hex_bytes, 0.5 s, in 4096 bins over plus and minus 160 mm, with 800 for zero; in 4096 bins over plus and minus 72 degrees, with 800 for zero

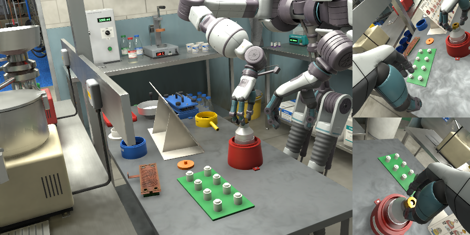R 231 519 1374, -1 100 1, -71 0 -70, 36, tips 21 30 154, 33 86 155, 9 88 155. L 315 411 1021, -1 100 0, 90 1 -44, 69, tips 21 -13 153, 34 -102 155, 9 -103 155. Base. Camera 716, -3 34 94, 100 9 0

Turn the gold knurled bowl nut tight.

80E7F480C7FA8052FBB5E8008008008008008008007F380280080080080080080069F800800800800800800800800800800800800
